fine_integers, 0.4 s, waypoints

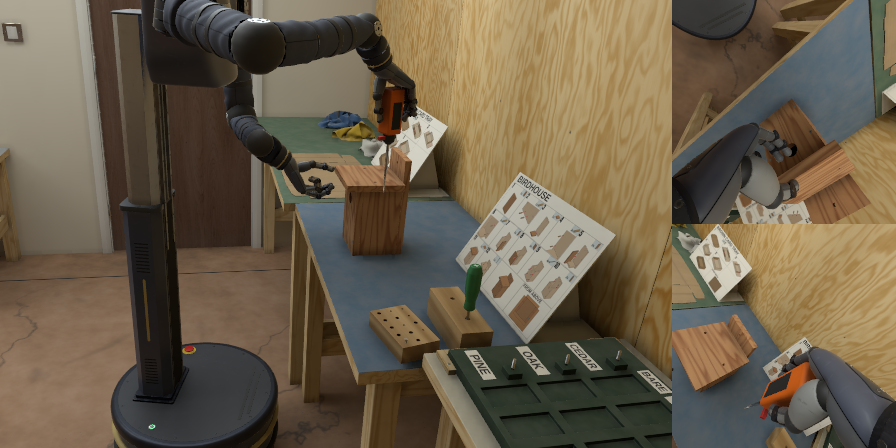R 538 -150 429, 0 0 -100, 77 63 0, 36, tips 15 22 124, 22 72 125, 5 73 125, -13 72 122, -28 88 110. L 397 17 209, 97 25 0, 0 -1 100, 34, tips 15 -22 124, 24 -71 125, 6 -71 125, -10 -40 66, -22 -39 59. Base. Camera 468 -1525 723, -3 92 -39, 100 5 6
53786,-14962,42921,-13434,-28394,-4,3587,1543,2151,12429,2150,7225,12538,466,7253,12496,-1265,7170,12157,-2778,8769,10972,39674,1710,20881,10835,13868,14005,3392,1498,-2224,12419,2419,-7139,12550,616,-7094,12493,-1009,-4029,6583,-2160,-3867,5918,0,0,0

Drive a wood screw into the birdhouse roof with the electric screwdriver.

50340,1098,42975,-6429,-30699,-4,2124,1719,5659,11218,2013,5106,11940,420,6080,12106,-1190,6634,12000,-2789,8876,10970,39621,1699,20878,10834,13858,14003,3387,1511,-2214,12417,2469,-7054,12545,614,-7099,12490,-1015,-4018,6561,-2089,-3879,5902,1,0,0
